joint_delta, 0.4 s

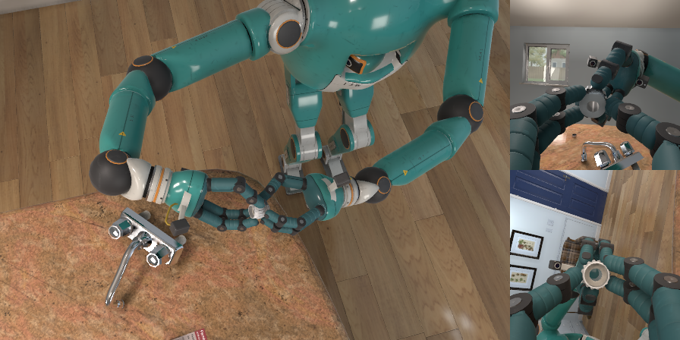R joints 50 93 4 69 -30 86 -83, 517 -412 1177, 38 87 -31, 25 -42 -87, 20, tips 0 -20 145, 12 16 147, -12 17 147. L joints 105 1 -52 56 5 16 153, 516 -385 1167, 9 -93 34, -100 -10 0, 18, tips 0 18 145, 12 -17 147, -12 -18 146. Torso joints 401. Camera 752 -471 1895, -39 10 -92, 24 97 1

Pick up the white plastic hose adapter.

R502500499497500503500512t500491500i500509500m500509500 L500500500500500500500483t500488495i500509496m500509497
